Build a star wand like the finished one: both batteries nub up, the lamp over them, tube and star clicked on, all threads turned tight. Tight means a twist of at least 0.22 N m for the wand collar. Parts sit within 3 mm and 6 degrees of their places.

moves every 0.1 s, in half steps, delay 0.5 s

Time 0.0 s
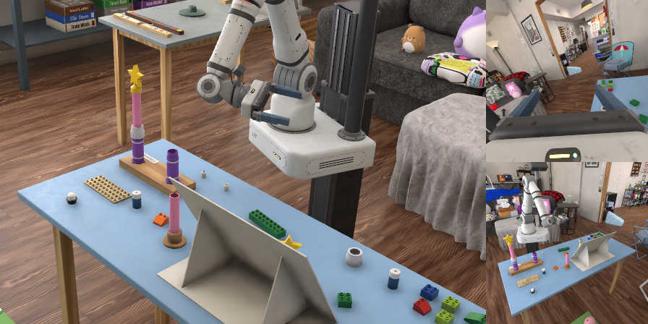C528 R540678654595507469468525409110e520602718

hold
R505502496
R512508489500500503460
R522514479500500507460
R533522468501500512460
R546530454502502516460
R554538442503506520464
R563544434502510526500
R568548430504514532500
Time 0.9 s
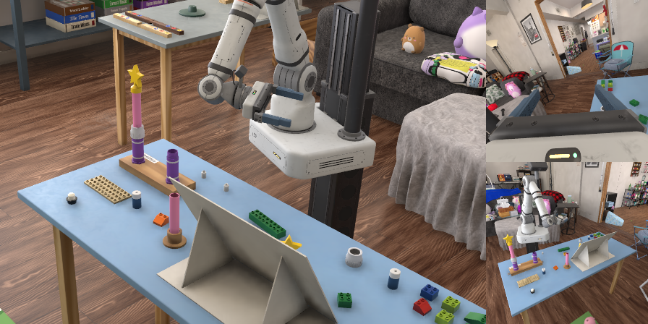C528 R542679652595508469468525409105e521602718

R568548427505516534500
R565548430508518534500
R560546433508520534500
R557542436509522533500
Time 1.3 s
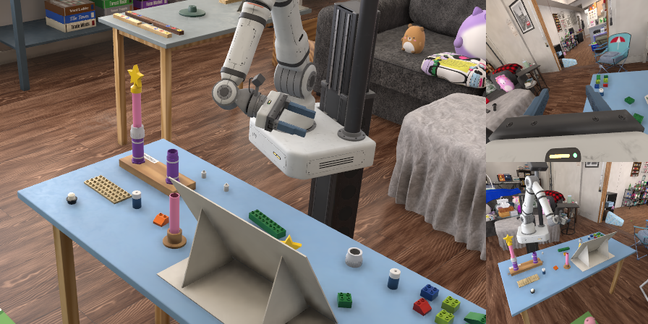C528 R553687641592522467462521410064e526602713

R554540438511522532500
R554542438513522531500
R552542439513522531500
R553544441515522531500
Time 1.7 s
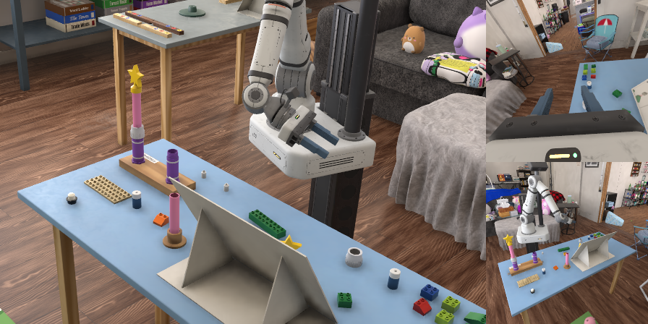C528 R564696628581542460450516415055e533602711

R553546441517522530500
R556548441520522527500
R554550442519520526500
R553550444519520523500
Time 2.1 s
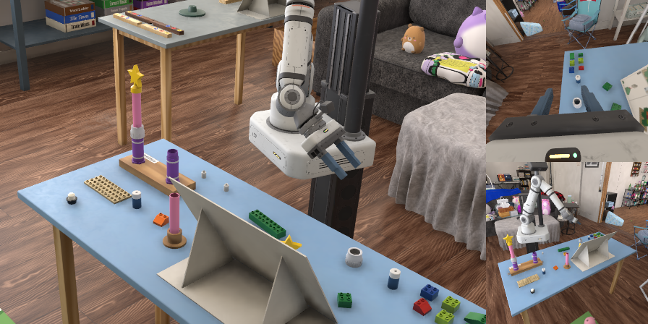C528 R575705616564562454436510424055e542602709

R551552445518518521500
R550554446519518519500
R544558452516516515500
R534558465514512512500
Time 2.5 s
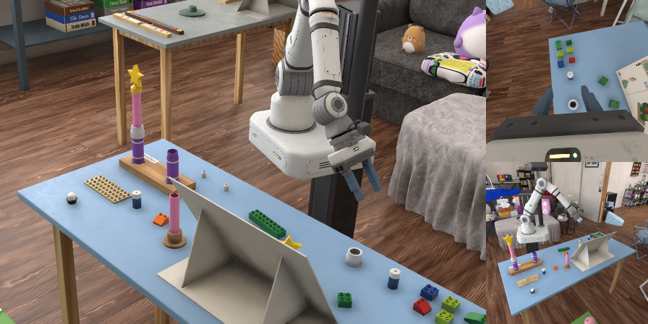C528 R588715603540580456423504436055e554608699

R521552477509508508500
R510540490
R503530498501502502500
R501518502
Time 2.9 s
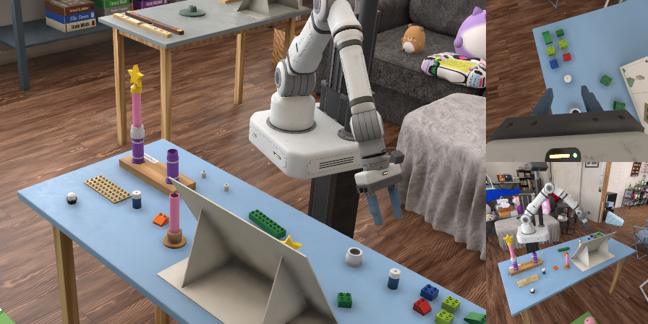C528 R598726592525589463416501446055e564619686

R500508500
hold
hold
R500500500
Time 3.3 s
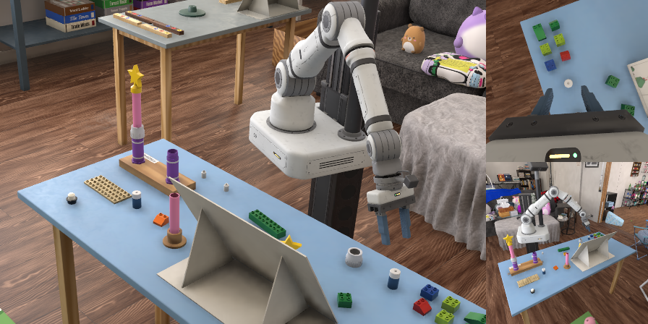C528 R601735589520592466414500449055e568625681

hold
hold
R500508500
R500520497
R499534496
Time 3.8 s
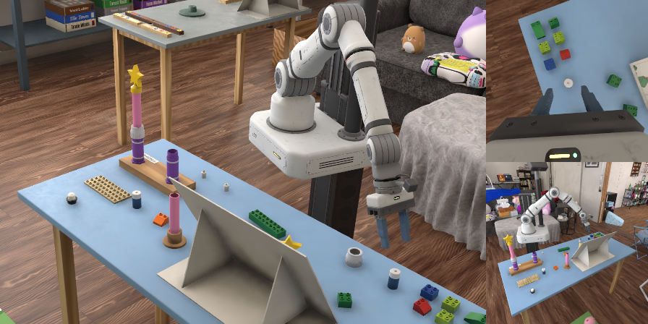C528 R601736589520592466414500449055e568626680

R501542494
R501548494
R503554490
R505552486
R507546485
R507534490
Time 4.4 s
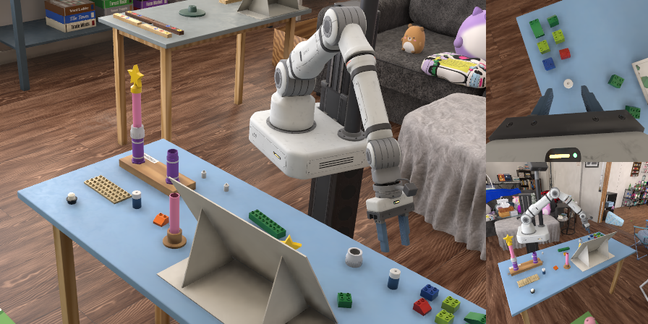C528 R601740588520592466414500449055e569628678

R506524491499500498467
R504514495
R500508497
hold
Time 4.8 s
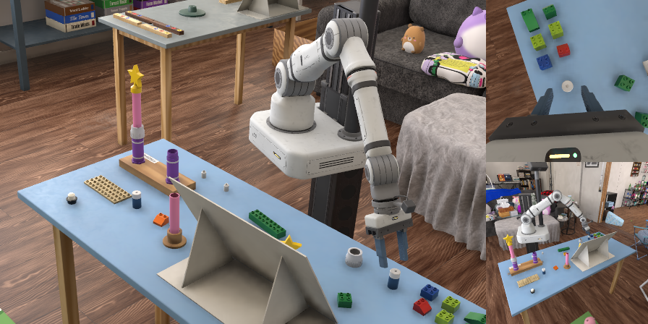C528 R602751586520592466414500449055e570635673

hold
hold
hold
hold
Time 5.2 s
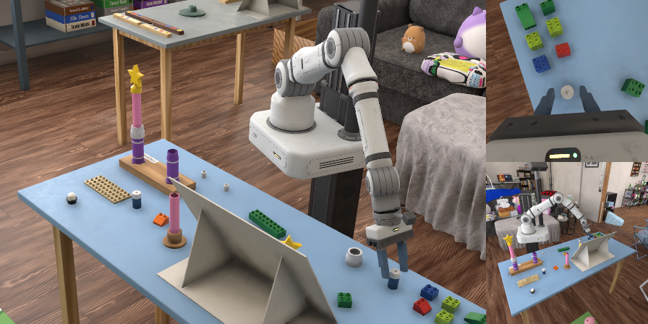C528 R603756585520592466414500449040e571640670

R500500500500500500496
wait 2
R500490500
R500478500
R497462502
R492454509
R475448521
R457448536501502502500
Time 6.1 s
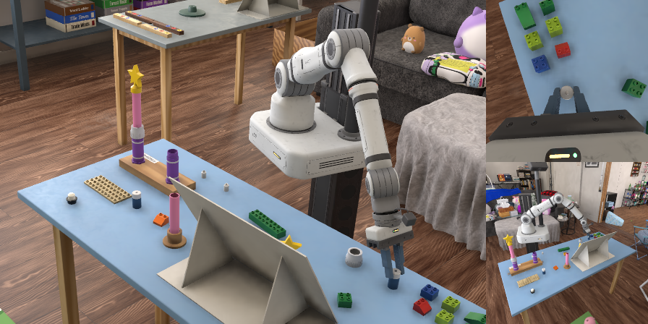C528 R603757584520592466414500449025e571640670

R438450551500504500500
R426456562502506499500
R419462569502506499500
R416466572501506502500
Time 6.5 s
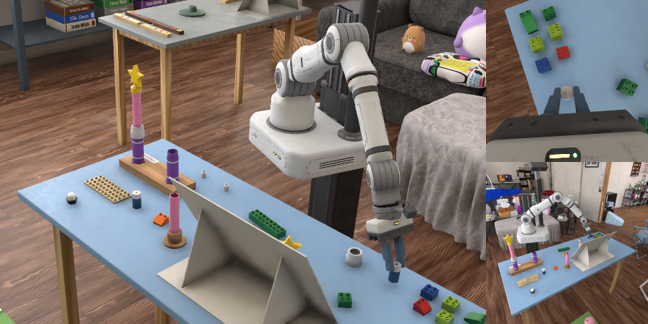C528 R603750585520592466414500449025e570636673

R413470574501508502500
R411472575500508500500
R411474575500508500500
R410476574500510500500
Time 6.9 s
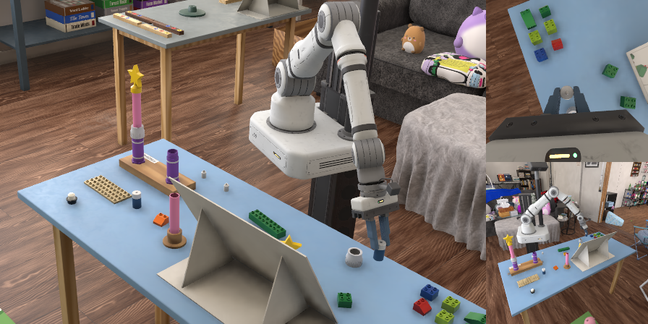C528 R589739596520592465412500452025e561620684

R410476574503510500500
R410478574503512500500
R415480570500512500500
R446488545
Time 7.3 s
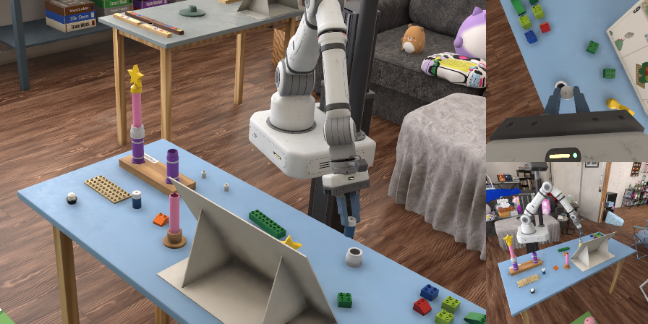C528 R572733611518592464410500456025e553609696

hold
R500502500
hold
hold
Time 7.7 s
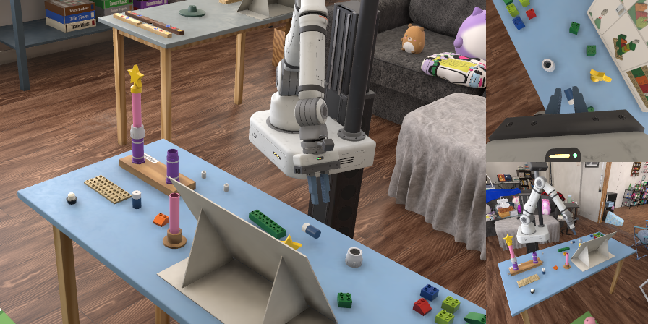C528 R554728626515592463407500463021e545602708

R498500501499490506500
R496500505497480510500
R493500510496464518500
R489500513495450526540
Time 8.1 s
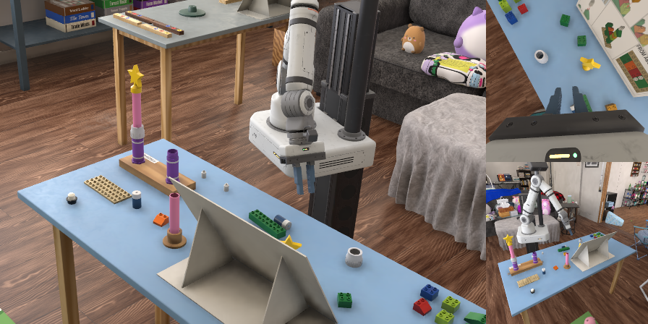C528 R549727630514592463406500465021e544601710

R488502514493434535540
R487504519494422539540
R487506522495412544540
R485508521494406546540
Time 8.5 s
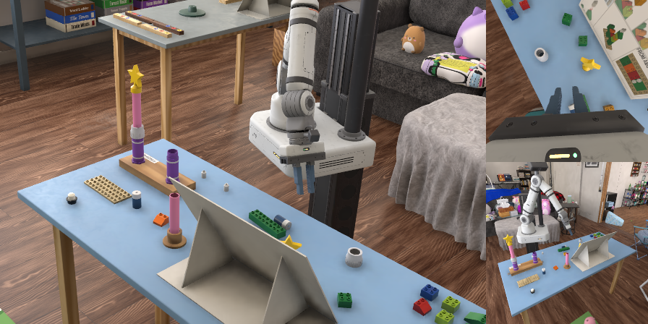C528 R548727631513592463410496457021e544601711

R487508519496402548533
R488508521500400547500
R488508521502400546500
R489510518503400545500
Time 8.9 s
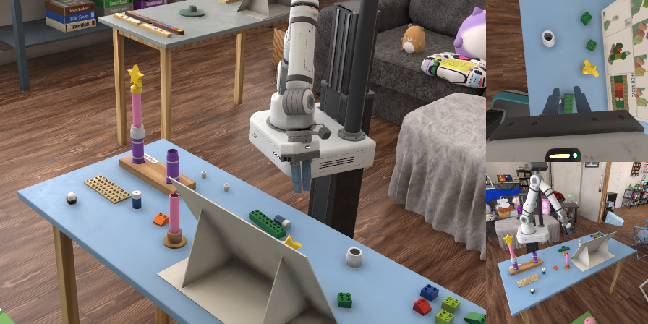C528 R546728634509593464438477425033e544600712

R490512517503400545500
R491512519506398545500
R493512518508398544500
R492512516509400543500
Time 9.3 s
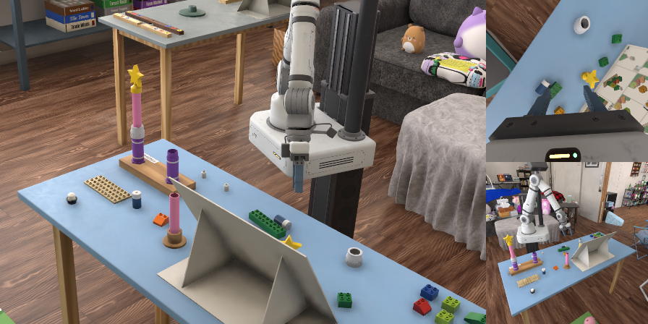C528 R544729638503594466508466406069e545600714

R492512516512400543500
R493512515514400542500
R493514515514400542500
R493514515515400541500
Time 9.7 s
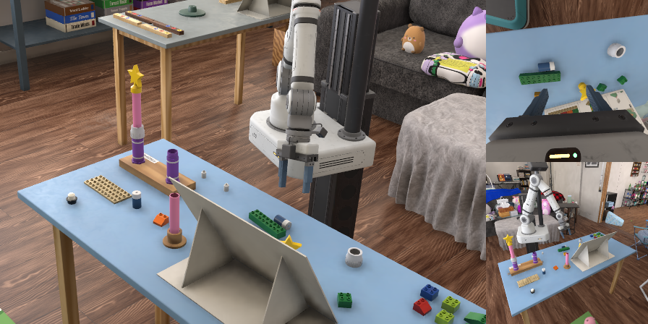C528 R542732642497595468576481438075e546600714

R495516514517398540500
R497518512520398537500
R498520511521400539500
R500520510523400538500
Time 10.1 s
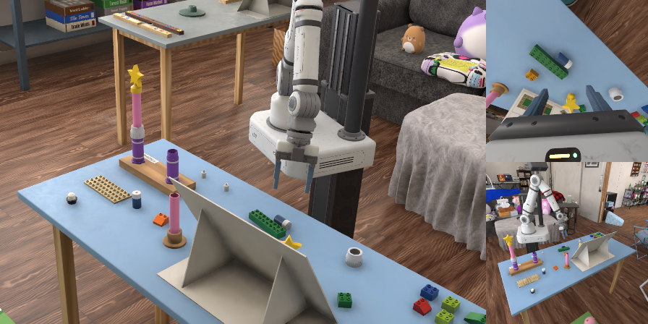C528 R541734645490595471598514513075e547600712

R500522507523398538500
R499524506524400537500
R500526503525404534500
R500526503525410531500
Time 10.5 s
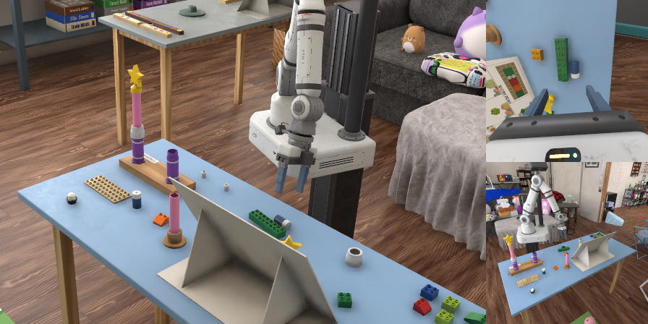C528 R540738648485595473558531576075e548601709

R500526503523420528500
R501526502519434523500
R503528500512460513500
R502530499
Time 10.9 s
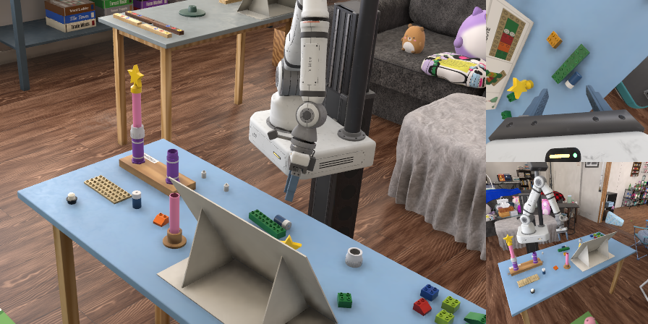C528 R540743650478594475486522597075e550604704

R502522499500498500500
R500512500
R501502502500500500500
hold
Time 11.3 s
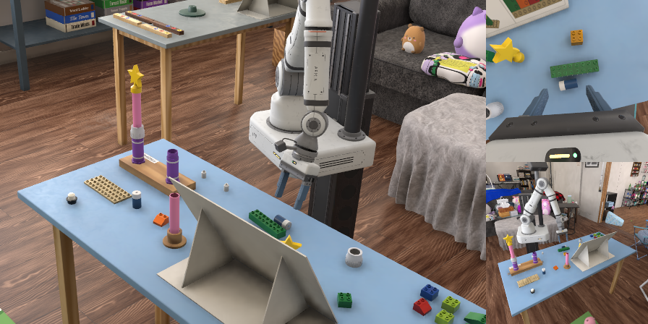C528 R540748650475594477440503580075e551607700

R500500500
hold
hold
hold
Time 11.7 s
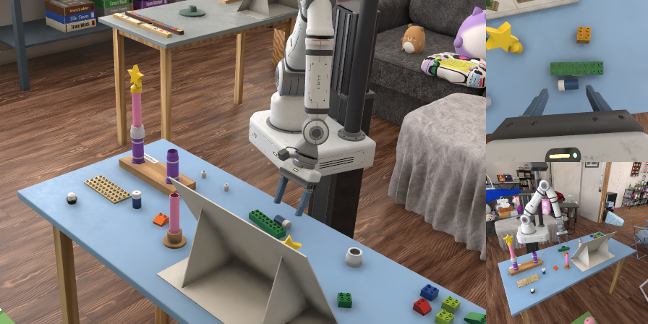C528 R540752650474594477434500575075e552610695

R500508500
R497518500
R496528498
R493532498
R492536496
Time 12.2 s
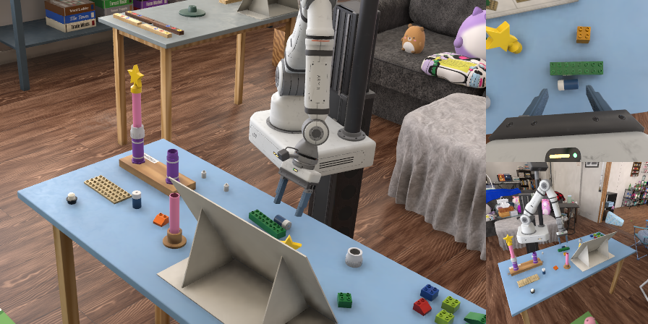C528 R540752650474594477434500575075e552610695

R491536492
R492530493
R495522494497500500472
R496512495
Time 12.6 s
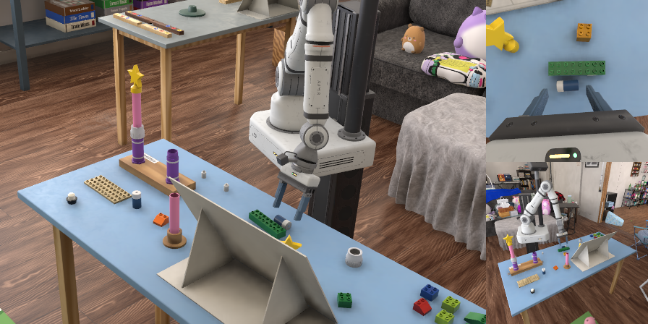C528 R539756650474594478434500575075e552612692

R498506497500500500500
R499502498
R500502500
hold
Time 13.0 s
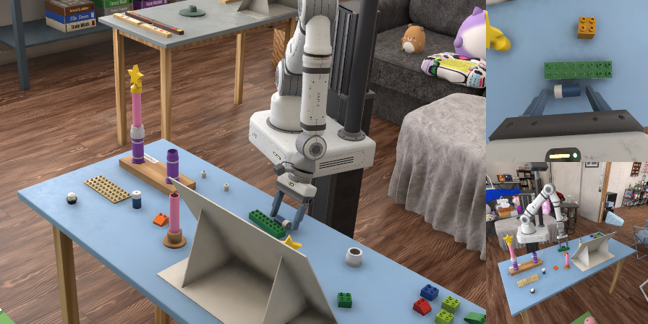C528 R538763649474594477434500575075e551618685

hold
hold
R500502497499500498497
hold
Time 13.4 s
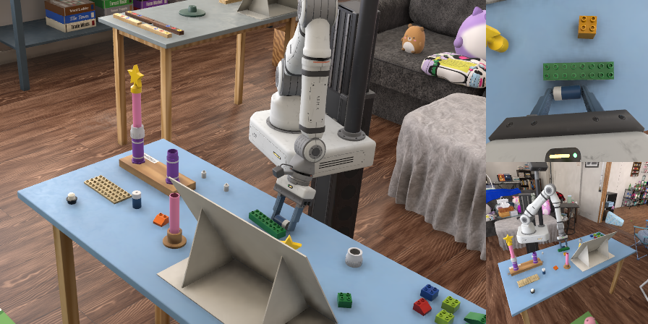C528 R537764649474594478434500575050e551619684

hold
R502494499500504500500
R504486499500508500500
R507484500500520500500
R510488503499532498500
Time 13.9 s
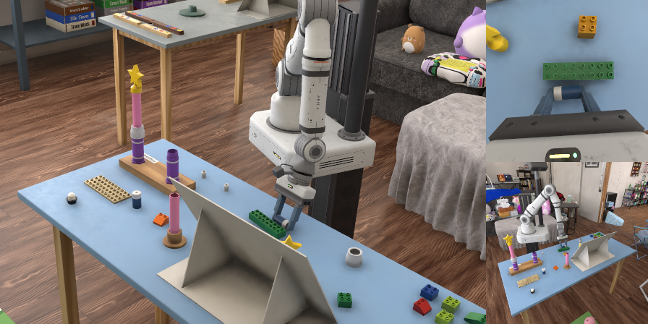C528 R537764649474594477434500575050e551619684

R514494505499546498500
R516496505500556500500
R520498507502564499500
R522500506500570497500
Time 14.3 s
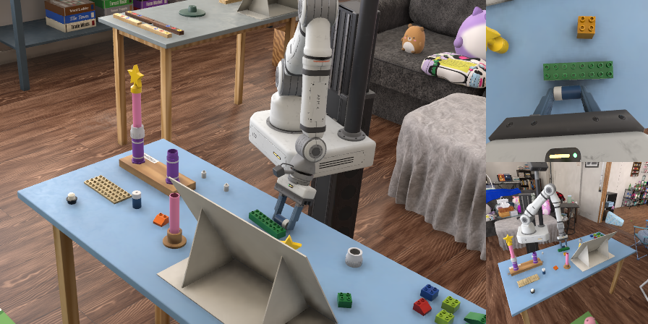C528 R538763649473594479437500578049e552617686

R519500506500574497500
R518500507500576500500
R516500505500578500500
R515500507502576499500
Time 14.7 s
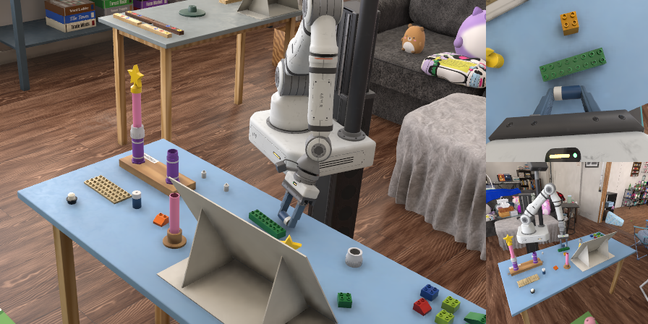C528 R540761649468594486462500592049e555618686

R511498504500574497500
R508500504499572498500
R505500504500566500500
R503500500500556500500
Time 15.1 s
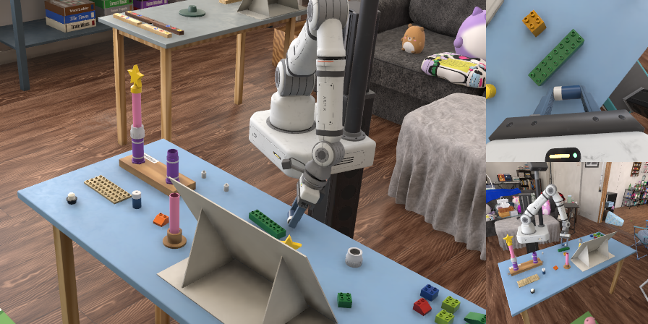C528 R544761650466594506518500598049e558621682

R500504500500544500500
R498508501500534500500
R501512502502520499500
R500510500499510498500
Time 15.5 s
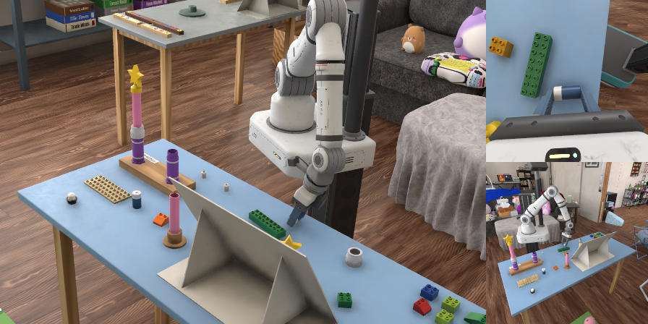C528 R546761651473594520560500580049e557623680

R500508500
R500504500
R500502500
hold
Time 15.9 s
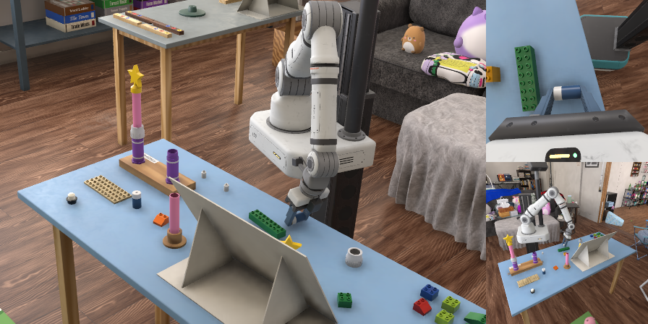C528 R547762651481594528583500555049e554625678

hold
R500500500500500500518
hold
hold
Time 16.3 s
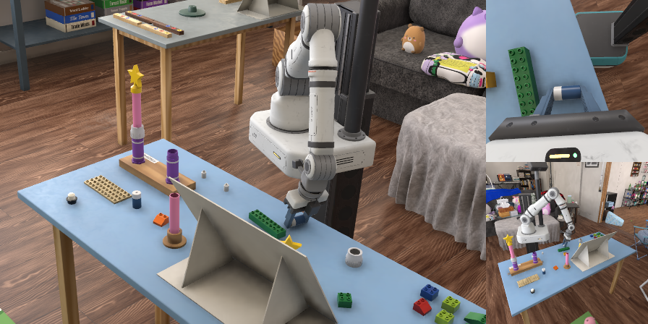C528 R547764651483594529586500551049e553626677

hold
hold
hold
hold
hold
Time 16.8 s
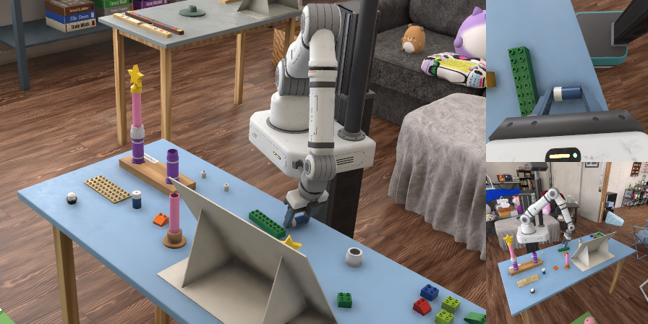C528 R547764651483594529586500552059e553626677

R500496500
R502486496
R505472494
R509460488502498499500
R505450486505484486488
R499444488509460468500
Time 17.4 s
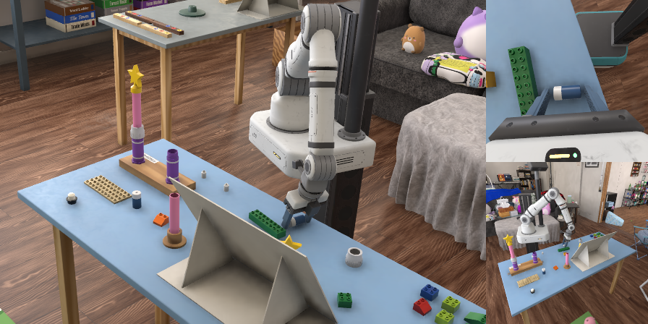C528 R547764651483594529586500552067e553626677

R487444489510440450500
R477452489508430440500
R468462487501426434500
R463472483493424433500
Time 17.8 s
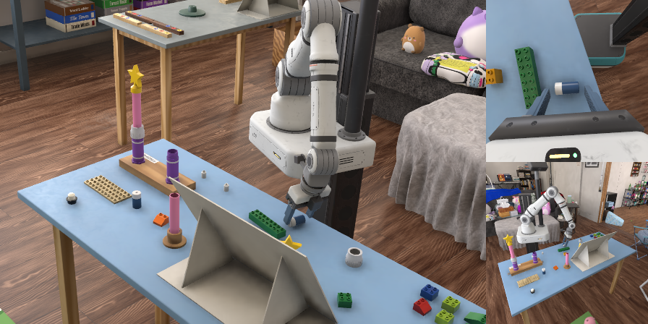C528 R548757649484594529583497555066e553622681

R460484482486426433500
R459500481480428435500
R461514484475434439500
R468526491471440444500
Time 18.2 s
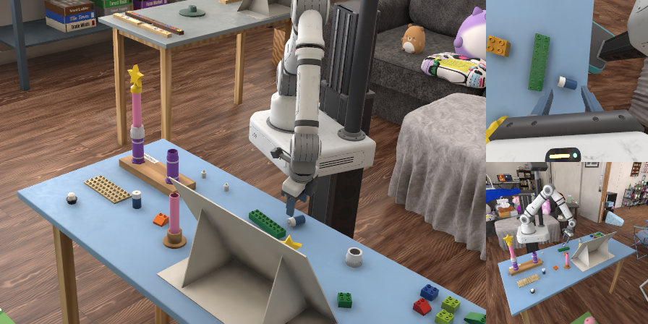C528 R545748647504595532551471581055e546618684

R481530501470450453500
R504530512476458463500
R521524515482468476500
R528520514
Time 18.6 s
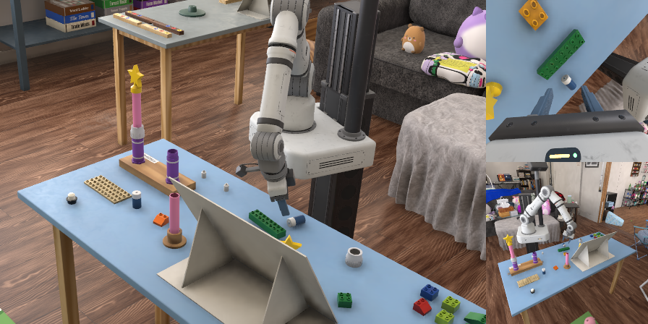C528 R537745643532590530490471595055e533620684

R521514512
R513508508500500500500
R507502502
hold
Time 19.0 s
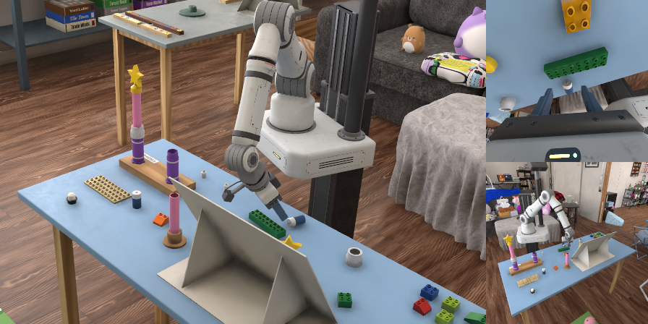C528 R536752644549582528452499588055e523628679

hold
R500500500
hold
hold
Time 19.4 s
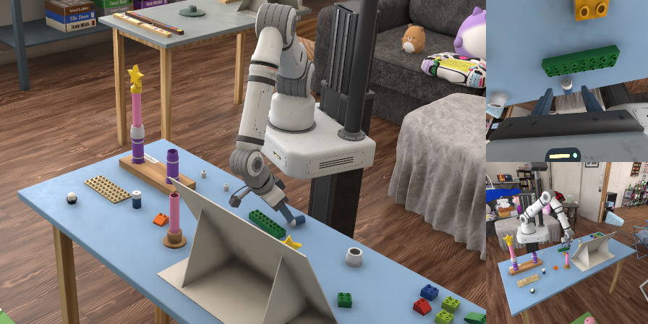C528 R539754646550582529450500587055e524628678

hold
R505504504
R512510506
R519516509
R520520510
R521524512
R518526511
R516522508
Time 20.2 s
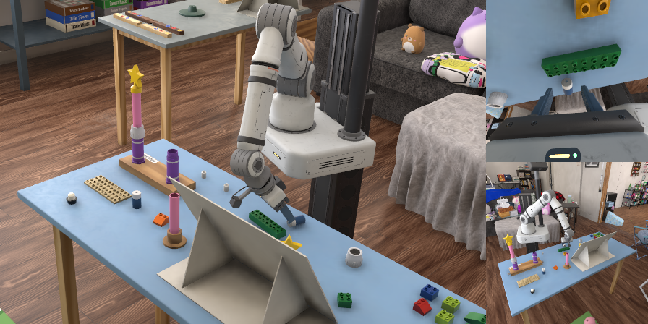C528 R539754646550582529450500587055e524628678

R512516506
R507510502
R504506502
hold
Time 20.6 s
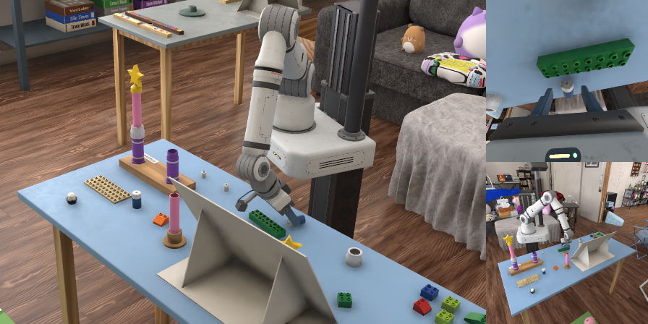C528 R544759648550582529450500587055e526630676

hold
hold
R498502501
R498506501
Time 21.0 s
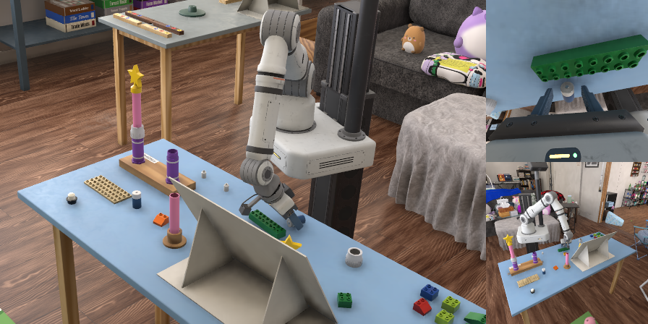C528 R546762649550582529450500587055e527632675

R500510500500498500500
R500510500
R500510500
R500508500
R500500500
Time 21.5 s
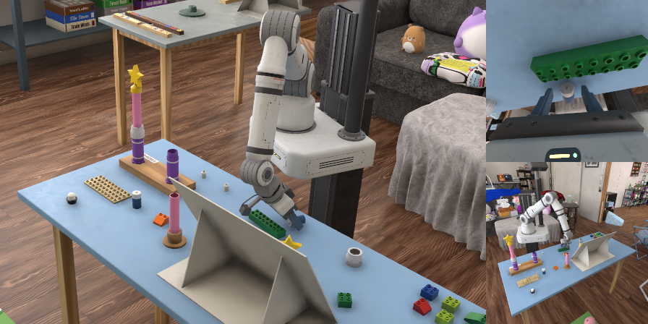C528 R546762649550582529450500587055e527632675

hold
hold
hold
hold
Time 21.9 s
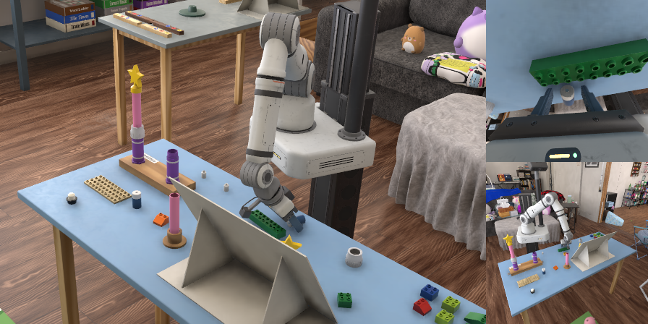C528 R546764649550582529449500586055e527633674

hold
R496496498
R492494496500502500465
R492494496
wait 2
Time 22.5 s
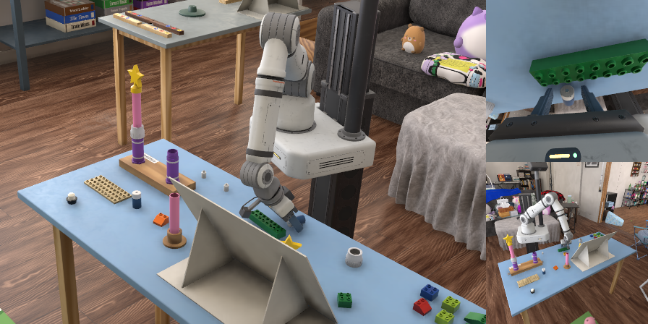C528 R546764649550582529449500586055e527633674

hold
hold
hold
hold
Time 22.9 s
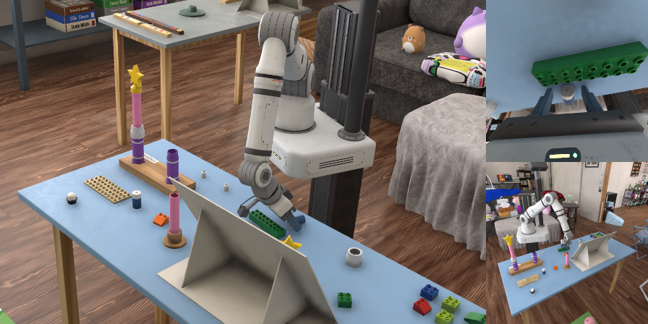C528 R544763649550582529450500587051e526633674

hold
R500500500500500500494
hold
hold
